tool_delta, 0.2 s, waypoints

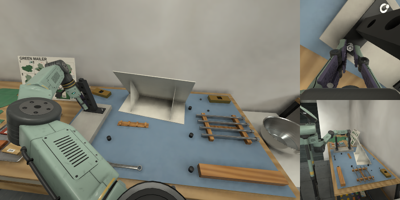R -398 486 502, 18 98 -3, 52 -12 -85, 13. Base. Camera 557, 0 66 75, 100 0 0

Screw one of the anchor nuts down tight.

R500498501500500552499 B500500500
